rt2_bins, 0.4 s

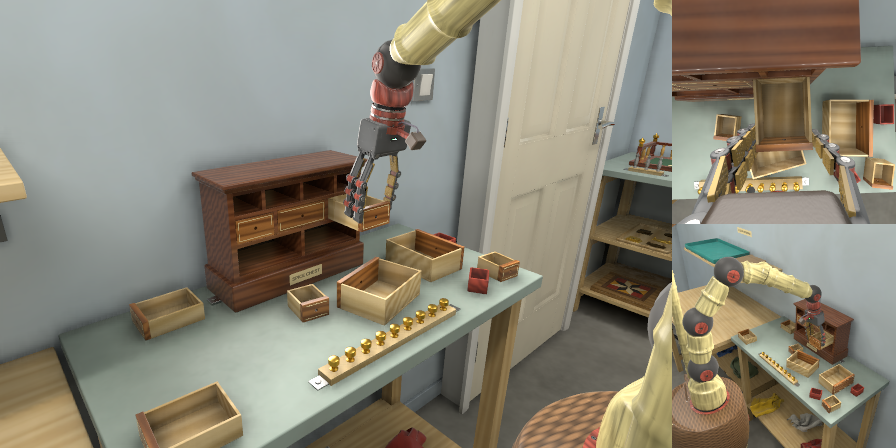R 618 74 180, 17 6 -98, 29 -96 0, 80. Base. Camera -142 471 462, 86 -36 -35, -39 -92 0

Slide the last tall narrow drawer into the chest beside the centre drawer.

0 144 133 127 128 128 128 123 128 128 128
